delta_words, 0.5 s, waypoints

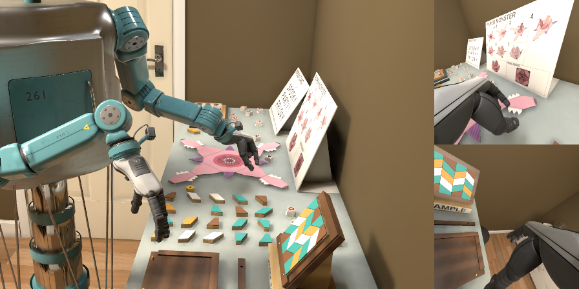R -128 536 883, 0 100 0, 59 0 -80, 96, tips 15 -12 123, 21 106 124, 4 106 125. L 133 651 1430, 45 87 -23, -44 -1 -90, 17, tips 15 -25 124, 15 -69 125, 6 -44 74. Base. Camera 733, 1 38 93, 100 -3 0

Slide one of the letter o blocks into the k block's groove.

R away 1 tipaway 0 L away 1 open 1t500500500i500500500m500500500 B543449465
